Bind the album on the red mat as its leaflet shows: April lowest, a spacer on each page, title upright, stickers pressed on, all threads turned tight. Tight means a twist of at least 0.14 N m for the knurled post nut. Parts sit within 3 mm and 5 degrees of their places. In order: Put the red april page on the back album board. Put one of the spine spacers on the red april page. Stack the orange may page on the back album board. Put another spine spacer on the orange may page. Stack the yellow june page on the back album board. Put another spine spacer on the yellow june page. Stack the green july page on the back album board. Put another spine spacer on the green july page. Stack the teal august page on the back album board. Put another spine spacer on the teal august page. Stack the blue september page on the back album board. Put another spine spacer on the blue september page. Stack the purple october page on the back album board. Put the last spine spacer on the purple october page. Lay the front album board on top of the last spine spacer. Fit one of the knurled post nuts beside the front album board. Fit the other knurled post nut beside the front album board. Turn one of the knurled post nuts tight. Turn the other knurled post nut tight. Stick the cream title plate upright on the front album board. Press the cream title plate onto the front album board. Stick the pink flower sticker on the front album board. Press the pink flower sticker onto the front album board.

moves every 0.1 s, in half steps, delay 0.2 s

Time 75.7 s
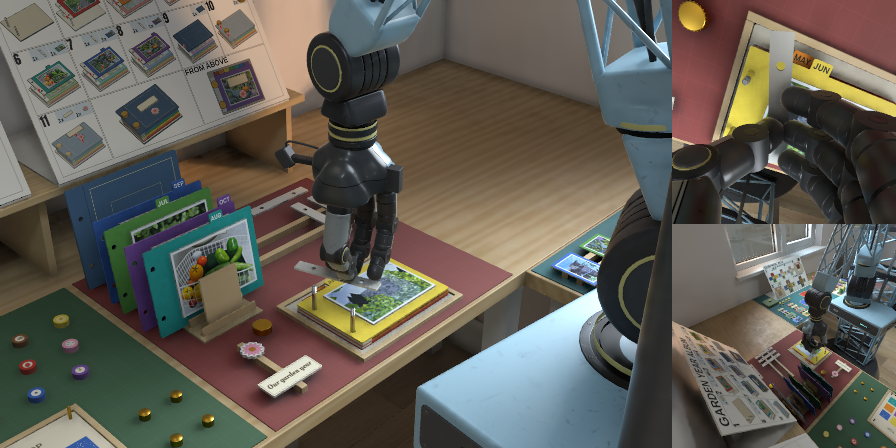C530 R506663510500600500547500588000t500488676i530506678m500508678r470506678e550500462

R499506469498530499500e506498496
R498506484
R500502496
hold
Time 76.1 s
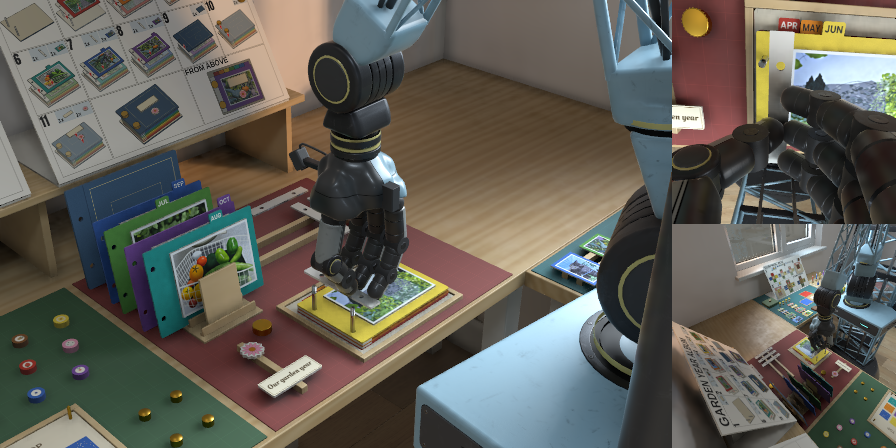C530 R507663503501600500570500572000t500488676i530506678m500508678r470506678e554498460

hold
R491502491
R481504483
R483510484
R494514493
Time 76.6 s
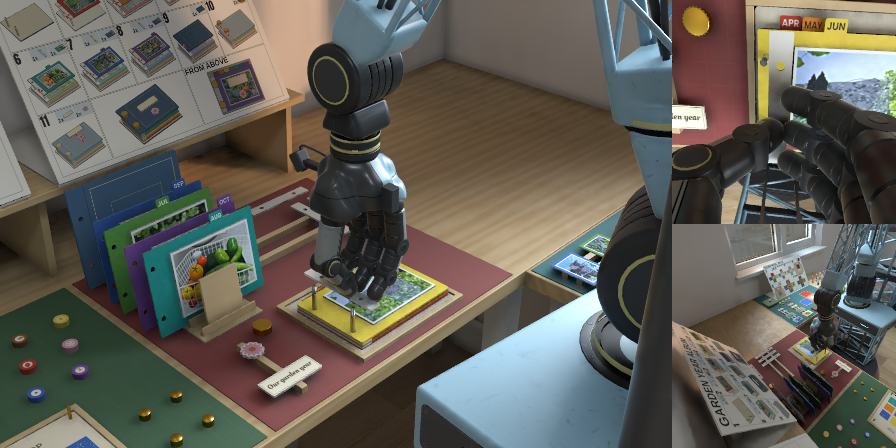C530 R506664501501600499570500572000t500488676i530506678m500508678r470506678e553498459

R500522500
R502528501
R500538500
R500540500
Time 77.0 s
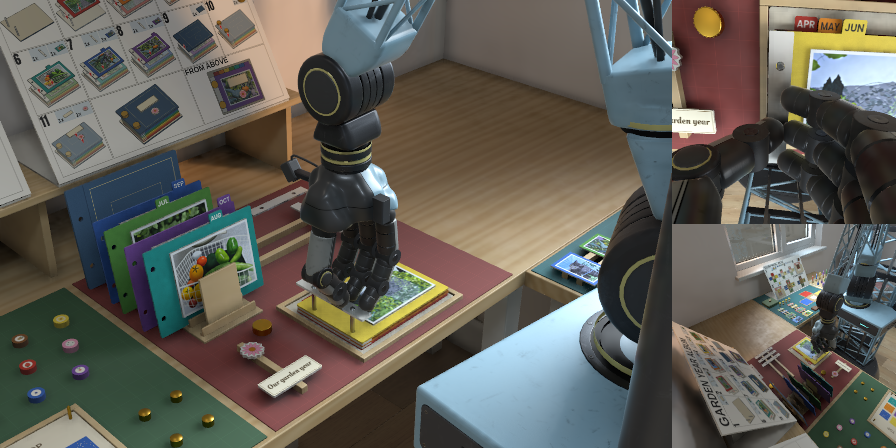C530 R504666500501600499570500572000t500488676i530506678m500508678r470506678e550499460

R500528500
hold
hold
hold
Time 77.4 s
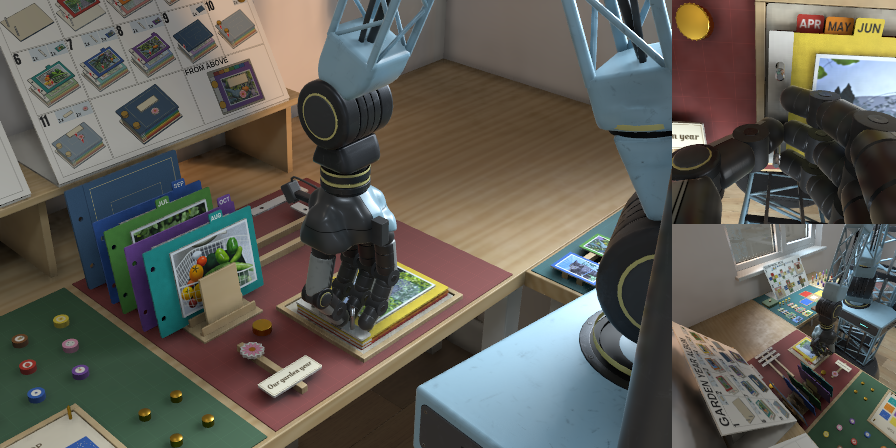C530 R504673500501600499570500572000t500488676i530506678m500508678r470506678e544502464

hold
R500498500t500502499i500502500m500501500r500502500
R500496500t500473506i500522505m500524505r500522505
R500494500t500444504i500556504m500555503r500556504
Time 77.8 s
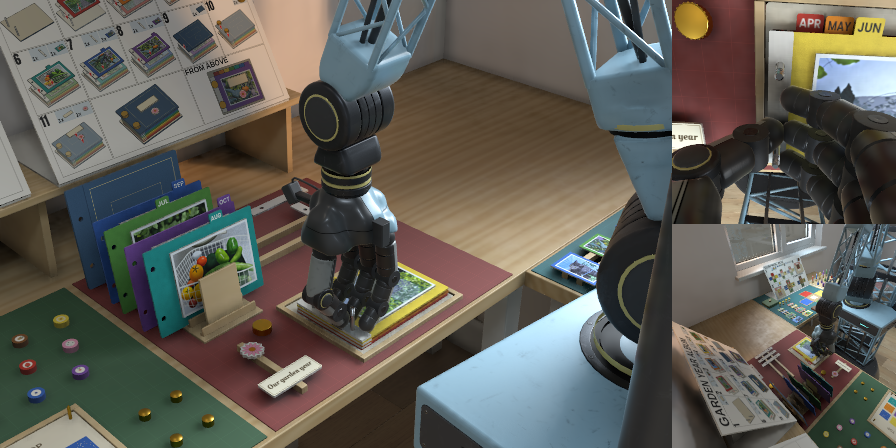C530 R504673500501600499570500572000t500488676i530506678m500508678r470506678e544502464

R500490500t500440503i500563502m500564500r500563502
R502474501t500450496i500552498m500557497r500551498
R499454502500498500500t500470494i500536494m500536493r500535494
R477432498498486505500m500513496
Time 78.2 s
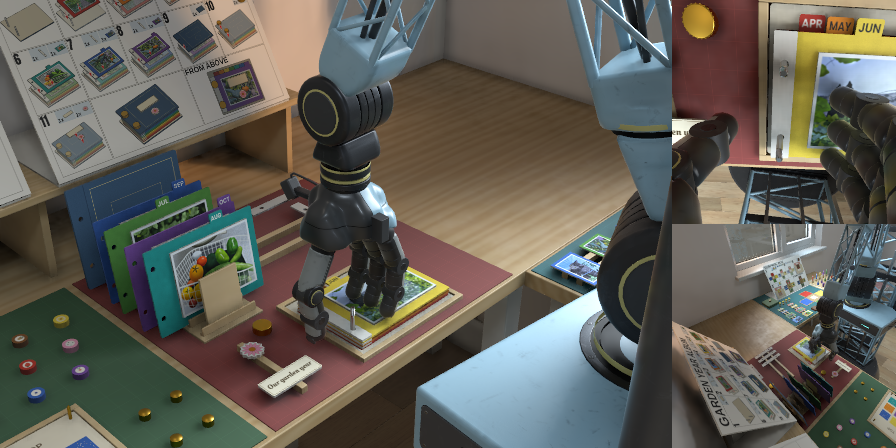C530 R504671500501600499570500572111t500434681i530564682m500568681r470564682e546501463

R451428496496472509500i500508497r500508497
R426440494494456515500m500499500r500502499
R410448491491446516500i500499500
R403454492490442517500
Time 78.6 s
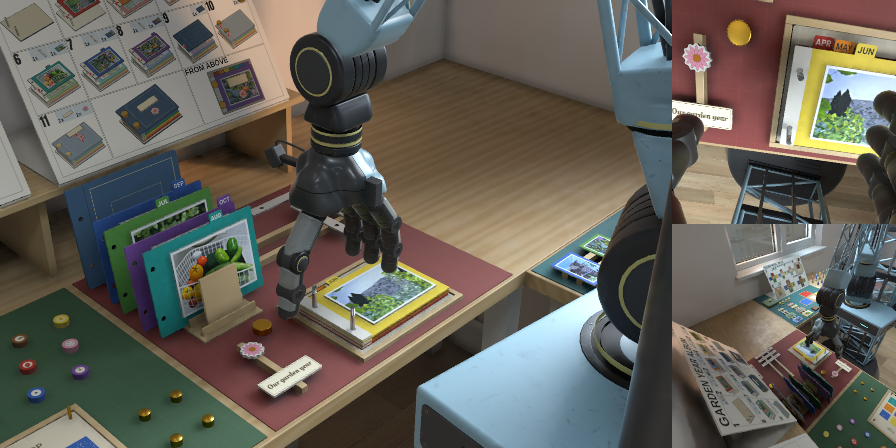C530 R496657499495600497556505583138t500419676i530580678m500581678r470580678e556497458

R400456493489442519500t500499500
R402456489488442521500
R403456492488442521500
R401456491488442521500
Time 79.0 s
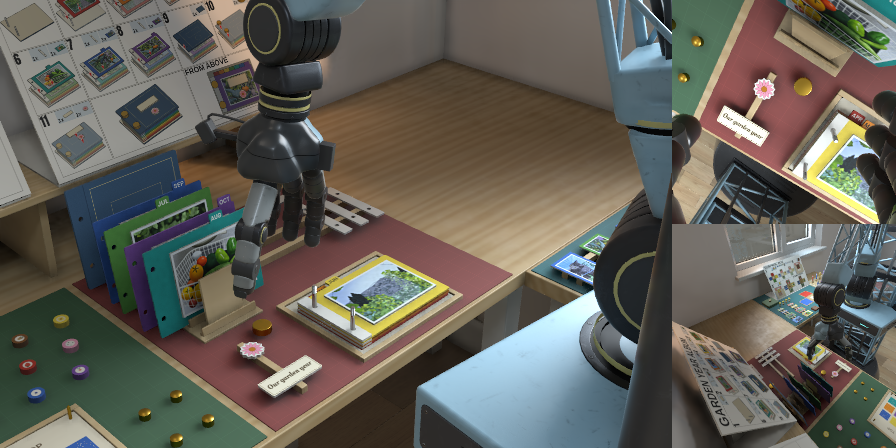C530 R476648497486598486517516597139t500418676i530579678m500580678r470580678e554498461

R400458493488442521500
R400460493489442519500
R400464493491442520500
R399472490490442522500
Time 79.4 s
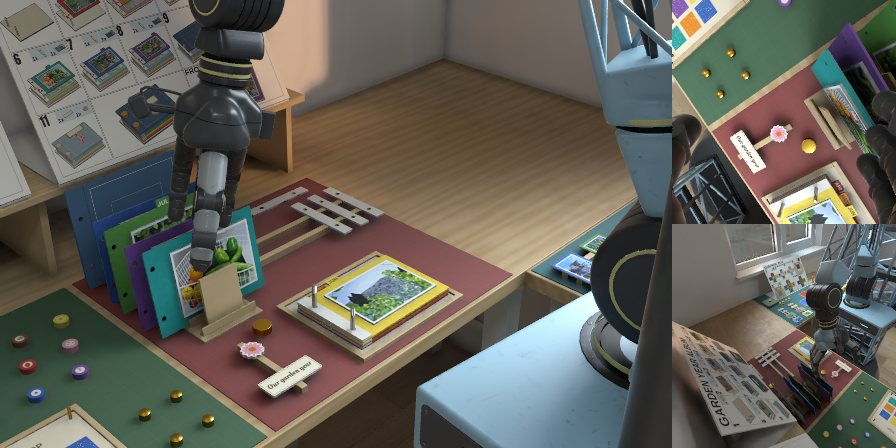C530 R458640495482595474480522595139t500418676i530579678m500580678r470580678e549501466

R404488490488442521500
R418518492490450517500
R440544493492462512500
R473552497494480508500
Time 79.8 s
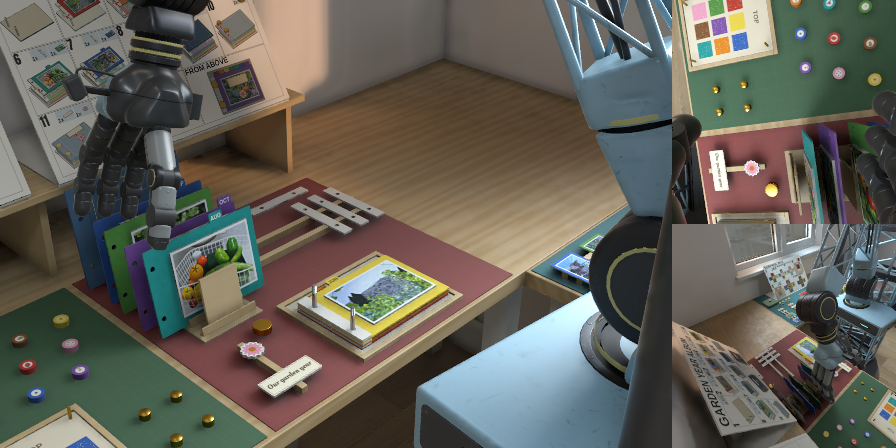C530 R439635493483591461440522577139t500418676i530579678m500580678r470580678e538507475

R500544504
R518524513
R523510517
R523502521
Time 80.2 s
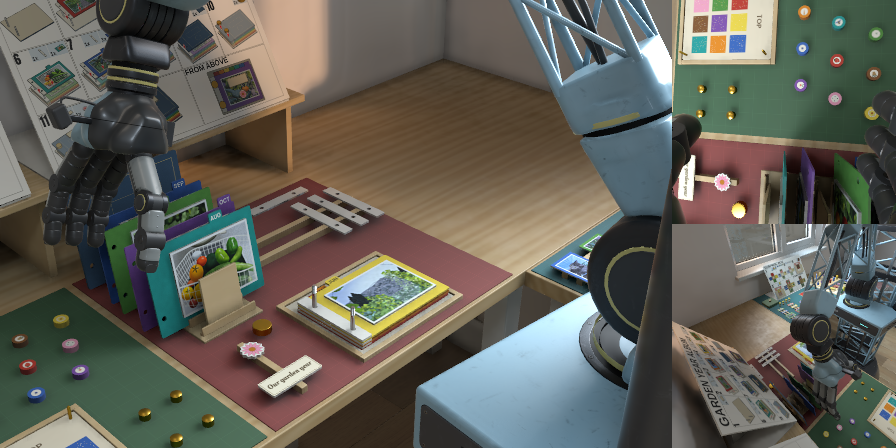C530 R434644493485588456430521568139t500418676i530579678m500580678r470580678e529514484

R521500522
R513500515
hold
hold
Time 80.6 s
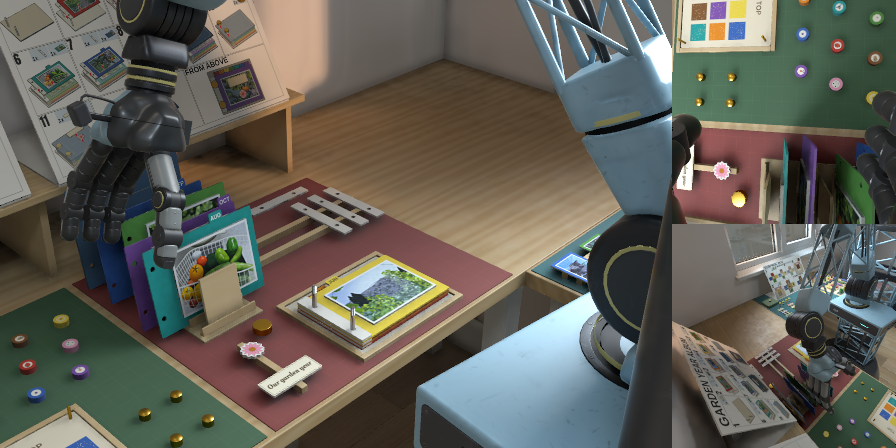C530 R438644497484588456430521568139t500418676i530579678m500580678r470580678e531513485

hold
R497468503t500503500i500497500m500495500r500496500
R493438506497506503500t500507500i500493500m500492500r500492500
R505428518487514518500t500510500i500490500m500489500r500490500e544474485
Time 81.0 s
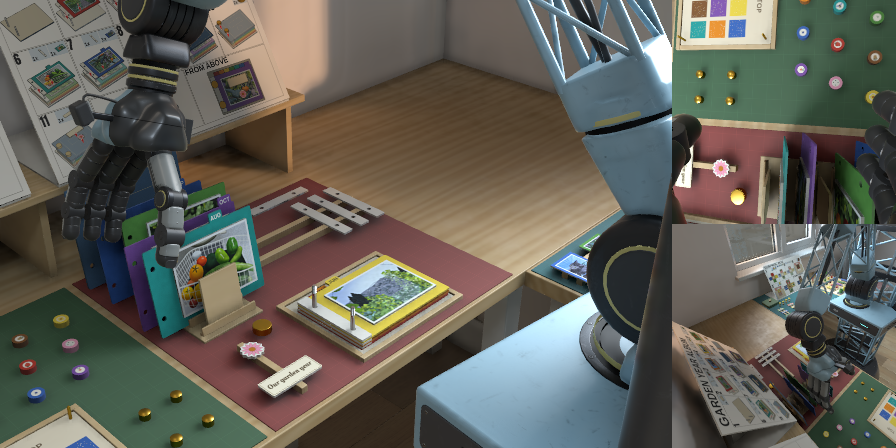C530 R438643497484588456429521568138t500418676i530579678m500579678r470579678e532512485

R527444532476520533500t500510500i500489500m500489500r500489500e551474488
R544460554471524542500t500507500i500489500m500489501r500489500e547480499
R551474567470526543500t500506499i500489500m500489500r500489500e536492514
R557488580470526543500t500506499i500488500m500488500r500489500e531504540
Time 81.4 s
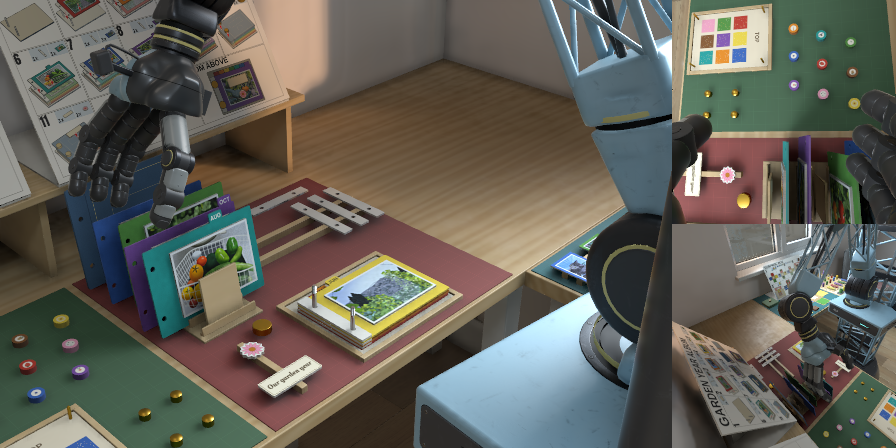C530 R442630503463577449434517573114t500429676i530566678m500566678r470566678e541507482

R561498588472526542500t500507500i500488500m500488500r500488500
R567502595472524542500t500508500i500488500m500488500r500488500
R570508599470524543500t500509500i500489500m500488500r500488500
R570512603469526545500t500510500i500488500m500488500r500488500
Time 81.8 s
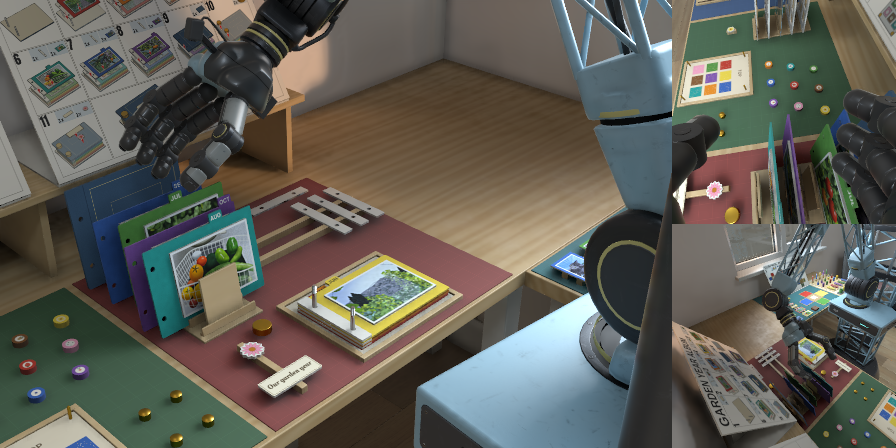C530 R451628517437556446442514581096t500435676i530554678m500554678r470554678e546508488

R570518603470526543500t500510500i500488500m500488500r500488500
R563532594473524541500t500510500i500488500m500488500r500488500e518576622
R548562574478518534500t500510500i500488500m500489500r500489500e506588619
R531588553484514526500t500511500i500495500m500495500r500495500
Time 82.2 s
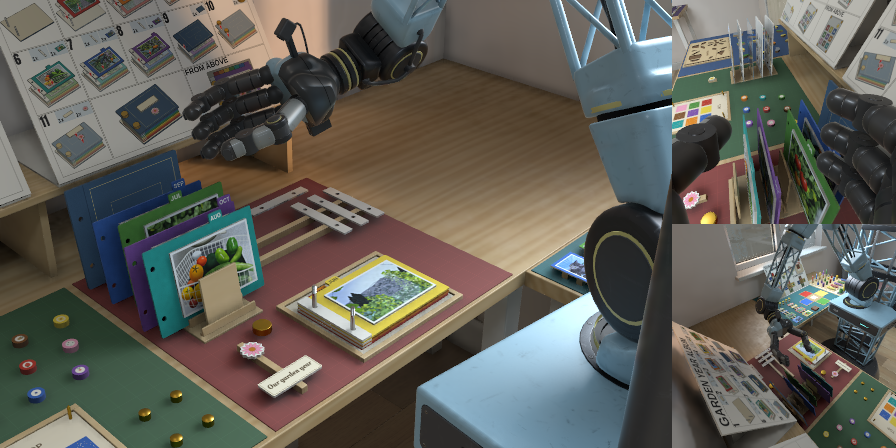C530 R464629537416523450453515587072t500445676i530540678m500540678r470540678e551517509

R516608529490508513500t500512500i500495500m500496500r500495500
R505614513t500512500i500498500
R497602503499500502500t500512500r500498500
R497578501t500503500i500497500m500497500r500498500e479560543
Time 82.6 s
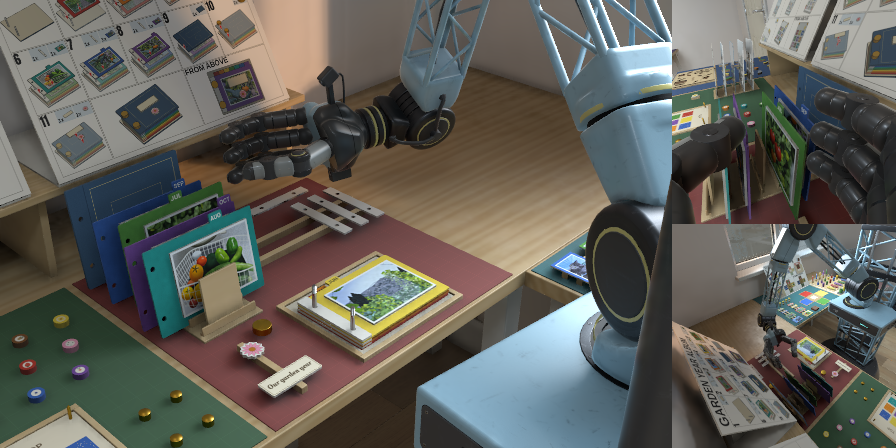C530 R469649547410506456457517589050t500459676i530531678m500532678r470531678e551540535

R500540500t500510498i500493499m500493499r500494499
R499514497t500502500i500500501m500500501r500500501
Rt500505499i500499500m500499500r500499500
Rt500500501i500503500m500503500r500503500
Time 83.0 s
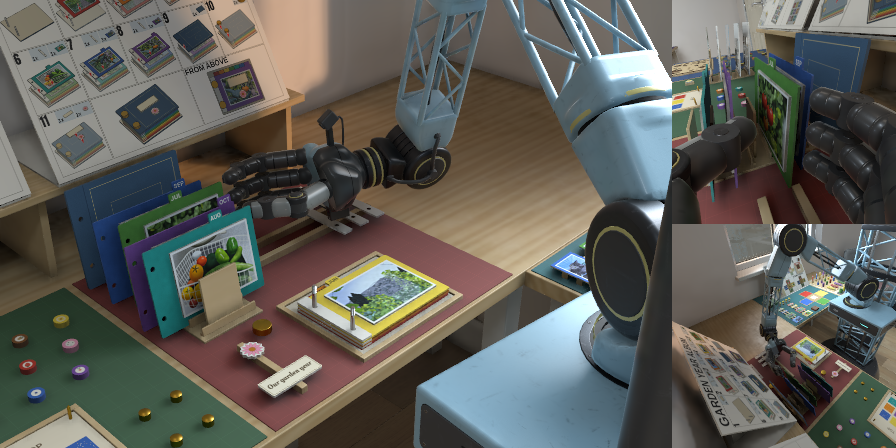C530 R469660547410505456457516589037t500467675i530527678m500527678r470528678e548548541

Rt500502501i500504500m500504500r500504500
Rt500515500i500506500m500506500r500506500
Rt500519497
Rt500520496
Rt500520494
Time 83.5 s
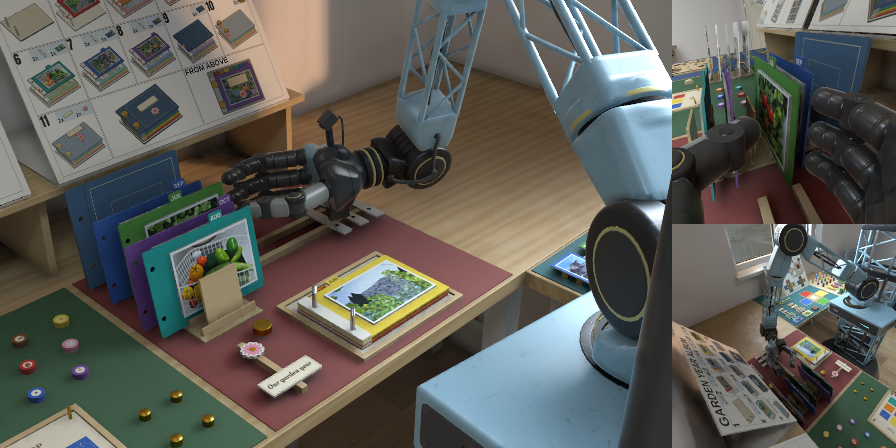C530 R469660547410505456457516589036t500474676i530532678m500532678r470533678e548548541

Rt500516495
hold
hold
Rt500503499
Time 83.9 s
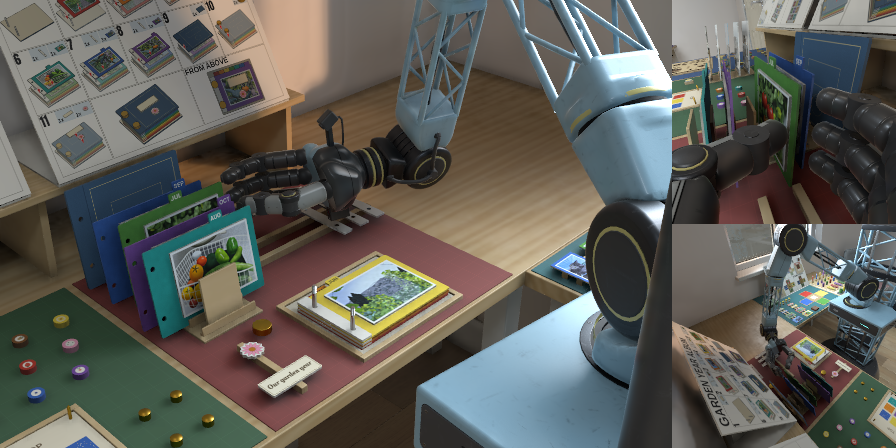C530 R469660547410505456457516589016t500495671i530534678m500534678r470535678e548548541

hold
hold
R484500486
R467502470498498499500
R459502464
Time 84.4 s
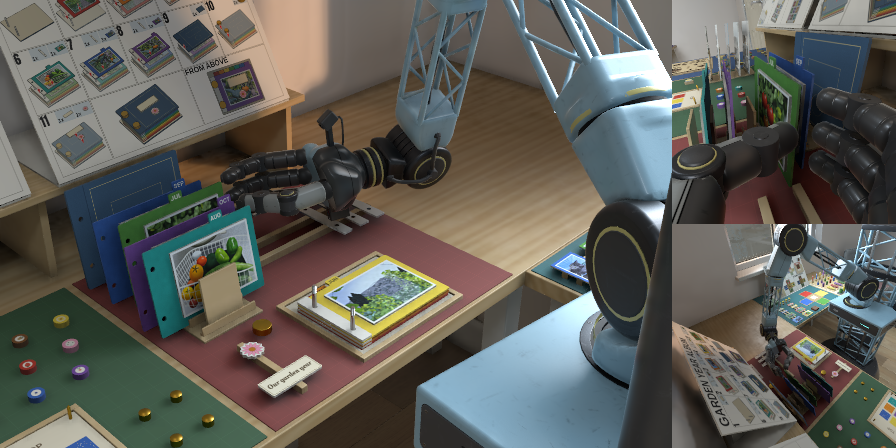C530 R469660547410505456457516589012t500499669i530534678m500534678r470535678e548548541

R465500471500498500500
R481500485
hold
hold
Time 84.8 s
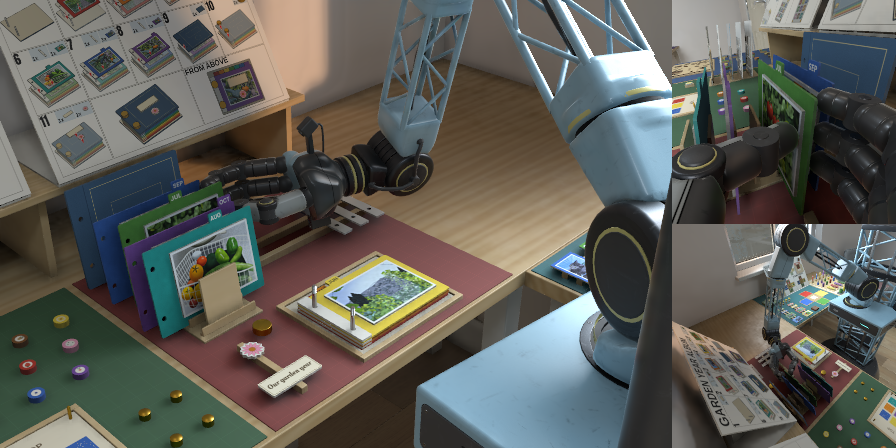C530 R461660541411505455456517588012t500499669i530534678m500534678r470535678e544548539

Ri500501500
hold
Rt500508495i500494502m500494502r500494502
Ri500486497m500486497r500486497
Ri500486496m500486496r500486496
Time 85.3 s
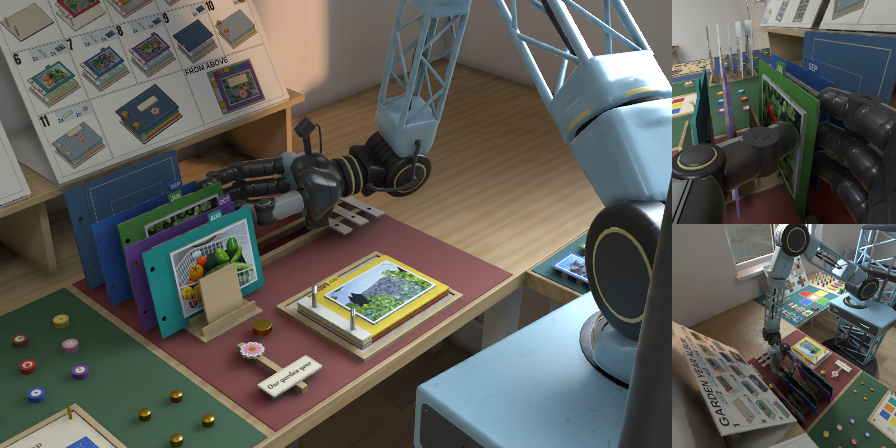C530 R461660540411505455456517588012t500499669i530535678m500534678r470535678e544548539

Rt500507496i500486496m500486496r500486496
Rt500508495i500486495m500486495r500486495
Rt500509495
Rt500511495
Rt500513494
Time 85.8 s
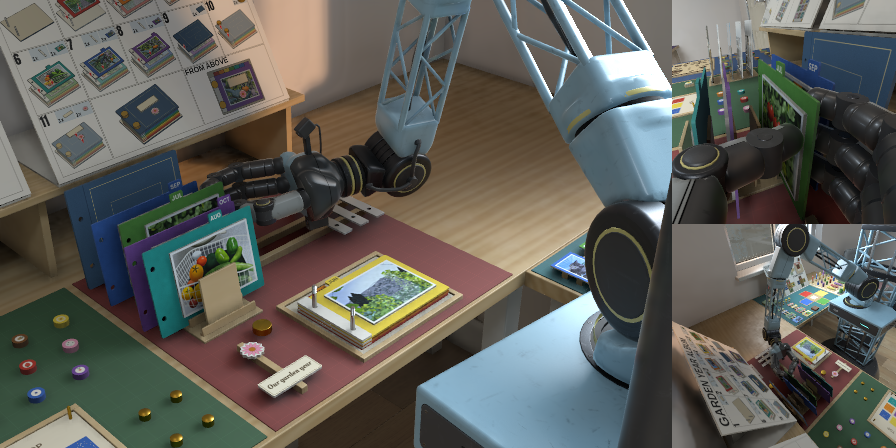C530 R461660540411505455456517588000t500503667i530523677m500524677r470524677e544548539

Rt500515493
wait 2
R510478511
R524462526
R550466551
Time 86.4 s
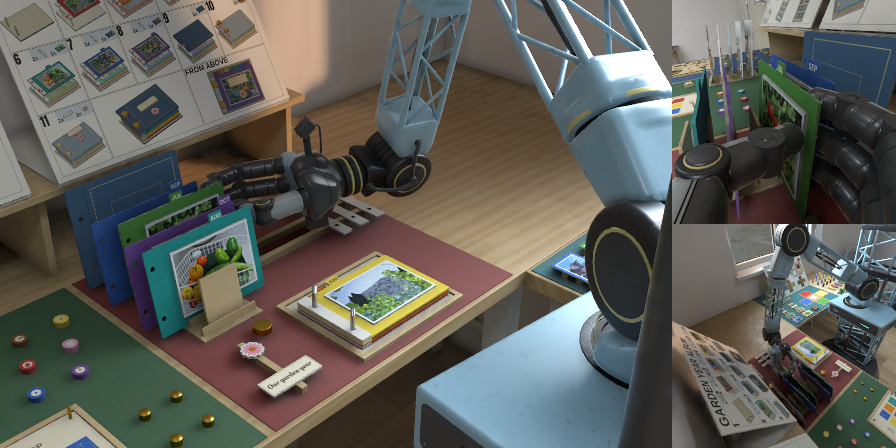C530 R461660540411505455456517588000t500504668i530525677m500525677r470525677e544547539

R570486568e534502513
R580498581
R582498580
R583498580498500499500
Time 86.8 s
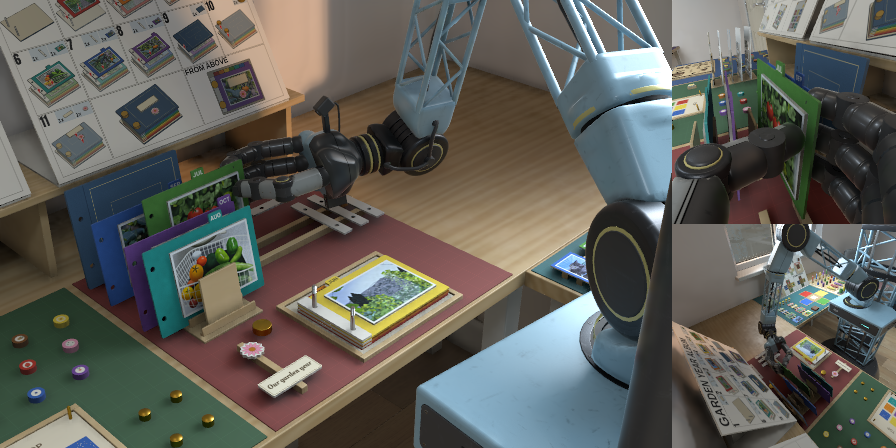C530 R472655551411506455456517588000t500504668i530525677m500525677r470525677e551545540

R585498575495500496500e538518523
R585498544483500484500e526498505
R585498511470502469500
R579496480461502459500
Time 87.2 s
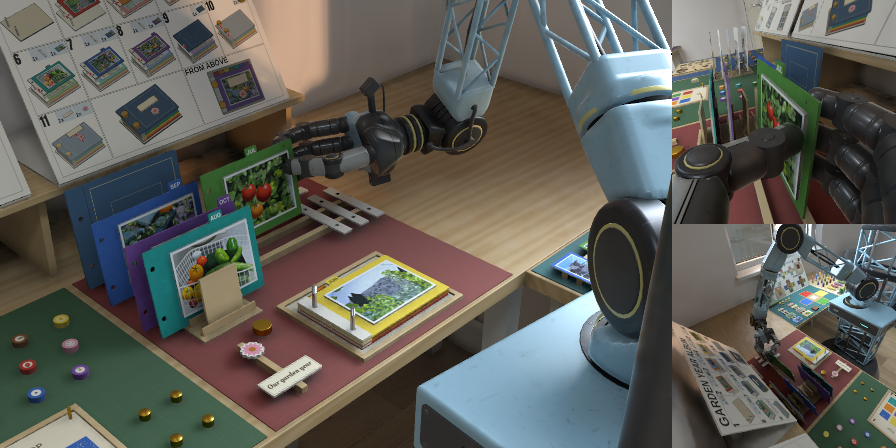C530 R487654565411506455456519588000t500504668i530525677m500525677r470525677e558548544

R568496465459502454500
R559498456458500453500
R555498450458500453500
R550502446458500453500e476468465
